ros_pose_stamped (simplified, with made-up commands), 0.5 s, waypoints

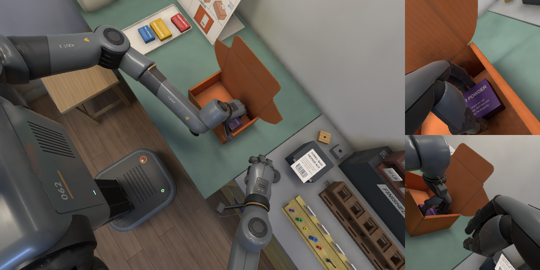R 511 -245 944, 34 23 -91, 74 53 41, 7, tips 16 35 124, 24 58 125, 6 58 125, -14 59 121. L 600 -59 805, 0 0 -100, -100 -1 0, 55, tips 16 -8 124, 27 -80 125, 6 -80 125, -16 -80 121. Base. Camera 317 -180 1595, 18 16 -97, 82 -56 6
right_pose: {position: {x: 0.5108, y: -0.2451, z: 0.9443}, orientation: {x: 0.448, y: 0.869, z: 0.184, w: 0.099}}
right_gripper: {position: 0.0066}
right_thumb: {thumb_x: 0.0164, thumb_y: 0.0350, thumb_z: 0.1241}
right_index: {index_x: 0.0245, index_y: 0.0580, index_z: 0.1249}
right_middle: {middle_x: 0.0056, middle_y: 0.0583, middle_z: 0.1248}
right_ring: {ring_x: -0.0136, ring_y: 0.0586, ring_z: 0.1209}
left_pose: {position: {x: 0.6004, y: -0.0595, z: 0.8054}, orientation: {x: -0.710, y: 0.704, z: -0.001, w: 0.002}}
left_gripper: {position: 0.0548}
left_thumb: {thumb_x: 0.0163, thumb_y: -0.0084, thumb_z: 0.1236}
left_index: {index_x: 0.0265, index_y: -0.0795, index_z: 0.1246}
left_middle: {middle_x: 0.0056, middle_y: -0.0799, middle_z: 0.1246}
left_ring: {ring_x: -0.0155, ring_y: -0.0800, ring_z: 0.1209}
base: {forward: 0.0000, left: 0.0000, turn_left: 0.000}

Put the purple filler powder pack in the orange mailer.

right_pose: {position: {x: 0.5108, y: -0.2450, z: 0.9443}, orientation: {x: 0.448, y: 0.869, z: 0.184, w: 0.099}}
right_gripper: {position: 0.0067}
right_thumb: {thumb_x: 0.0167, thumb_y: 0.0346, thumb_z: 0.1245}
right_index: {index_x: 0.0243, index_y: 0.0576, index_z: 0.1244}
right_ring: {ring_x: -0.0137, ring_y: 0.0591, ring_z: 0.1209}
left_pose: {position: {x: 0.6005, y: -0.0593, z: 0.8056}, orientation: {x: -0.710, y: 0.704, z: -0.001, w: 0.002}}
left_gripper: {position: 0.0699}
left_thumb: {thumb_x: 0.0161, thumb_y: -0.0029, thumb_z: 0.1235}
left_index: {index_x: 0.0277, index_y: -0.0891, index_z: 0.1247}
left_middle: {middle_x: 0.0056, middle_y: -0.0888, middle_z: 0.1246}
left_ring: {ring_x: -0.0167, ring_y: -0.0887, ring_z: 0.1210}
base: {forward: -0.0001, left: 0.0000, turn_left: 0.000}
